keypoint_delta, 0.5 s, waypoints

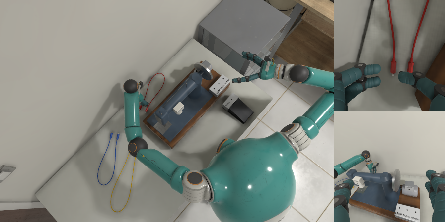R 264 1090 548, -88 34 32, 39 15 91, 126, tips 0 -75 145, 12 74 147, -12 74 146. L -243 1447 520, 0 100 -1, 90 -1 -43, 27, tips 0 23 129, 12 -21 131, -12 -21 131. Base. Camera 2295, -5 95 31, 100 6 0

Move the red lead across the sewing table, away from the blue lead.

R500500500 L508542492495501506504500501t500497500i500502500m500502500 B500500500
